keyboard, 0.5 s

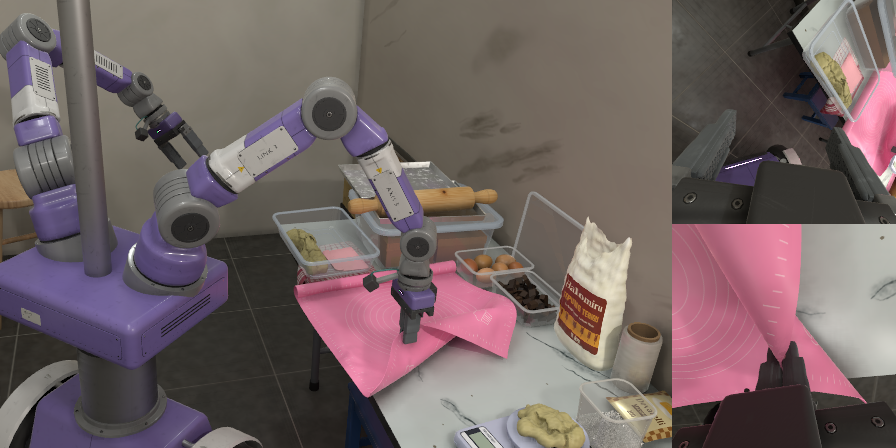R 197 814 1208, 2 100 3, 36 2 -93, 5. L -341 677 1775, 62 78 -2, 66 -54 -52, 94. Camera 892, 3 43 90, 100 -6 0

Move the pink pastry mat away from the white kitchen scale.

R> d15 f26 s27 i8 q1 j8 x5
